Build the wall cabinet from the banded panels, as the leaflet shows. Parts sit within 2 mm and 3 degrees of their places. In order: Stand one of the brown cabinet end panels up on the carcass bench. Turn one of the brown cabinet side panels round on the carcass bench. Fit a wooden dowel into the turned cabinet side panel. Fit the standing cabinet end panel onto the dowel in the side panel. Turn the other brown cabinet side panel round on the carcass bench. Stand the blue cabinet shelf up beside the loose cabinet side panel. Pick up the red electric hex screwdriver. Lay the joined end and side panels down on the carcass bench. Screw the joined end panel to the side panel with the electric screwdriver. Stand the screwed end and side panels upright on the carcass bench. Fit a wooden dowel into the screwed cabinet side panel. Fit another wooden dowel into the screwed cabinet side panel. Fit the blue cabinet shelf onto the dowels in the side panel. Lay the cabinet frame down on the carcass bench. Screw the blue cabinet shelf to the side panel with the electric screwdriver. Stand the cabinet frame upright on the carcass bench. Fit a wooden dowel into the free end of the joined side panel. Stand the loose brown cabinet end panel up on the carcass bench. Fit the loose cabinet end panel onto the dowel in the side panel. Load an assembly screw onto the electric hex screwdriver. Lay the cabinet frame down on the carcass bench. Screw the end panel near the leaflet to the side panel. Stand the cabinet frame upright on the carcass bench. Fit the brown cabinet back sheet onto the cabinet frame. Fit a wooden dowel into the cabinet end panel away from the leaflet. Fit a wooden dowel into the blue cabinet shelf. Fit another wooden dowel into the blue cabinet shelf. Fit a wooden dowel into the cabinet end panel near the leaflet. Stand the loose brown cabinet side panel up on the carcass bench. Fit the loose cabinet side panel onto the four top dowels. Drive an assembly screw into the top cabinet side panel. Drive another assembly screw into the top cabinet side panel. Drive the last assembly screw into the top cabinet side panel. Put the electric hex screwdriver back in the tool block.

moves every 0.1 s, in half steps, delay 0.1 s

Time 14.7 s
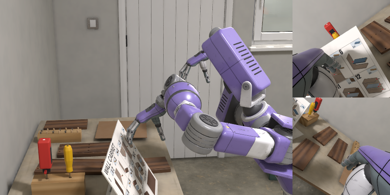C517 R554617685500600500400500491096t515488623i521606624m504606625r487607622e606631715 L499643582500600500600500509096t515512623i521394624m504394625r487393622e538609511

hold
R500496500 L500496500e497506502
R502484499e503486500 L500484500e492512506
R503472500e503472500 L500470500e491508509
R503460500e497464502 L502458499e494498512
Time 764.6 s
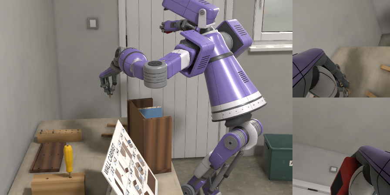C517 R534586877490534593401483496033t496521621i522565624m505574626r485567622e623612844 L456637713499600502581502442000t515462624i524447626m506451625r490459561e508595630

hold
hold
hold
hold
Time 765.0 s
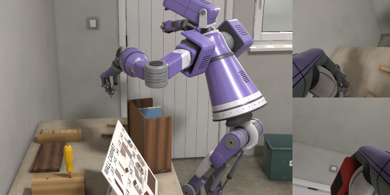C517 R534586877490534593401484496033t496521621i522565624m505574626r485567622e624612845 L456637713499600502581502442000t515462624i524447626m506451625r490459561e509595630

hold
hold
L501498497500502500500
L513492486500508500500
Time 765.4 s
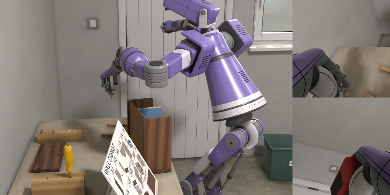C517 R534586877490534593401483496033t496521621i522565624m505574626r485567622e624612845 L456637714499600502581502442000t515462624i524447626m506451625r490459561e509595630

L527484475500516500500
L539476462500526500500
L548470453501532502500e569532478
L550468449501534502500
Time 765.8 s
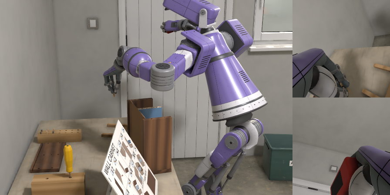C517 R534586877490534593401483496033t496521621i522565624m505574626r485567622e624612845 L461634709499600502574502433000t515462624i524447626m506451625r490459561e517598627

L551468451500534500500
L553468450500536500500e558522490
L551468451500534500500e549522495
L550468449499534498500e541522497
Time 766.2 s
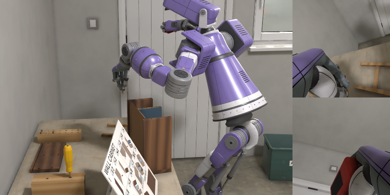C517 R534586877490534593401484496033t496521621i522565624m505574626r485567622e624612845 L473626698498600503554504416000t515462624i524447626m506451625r490459561e532604624

L548472450499534498500e534520500
L543494457500530500500e536522504
L534518466500524500500
L519532481499512498500
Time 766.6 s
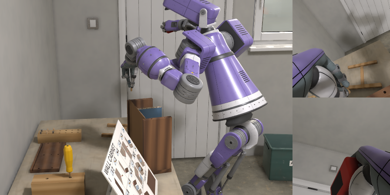C517 R534586877490534593401483496033t496521621i522565624m505574626r485567622e624611845 L483622687498600504532504405000t515462624i524447626m506451625r490459561e541609624

L505532493499504498500
L499518498
L500506500
hold
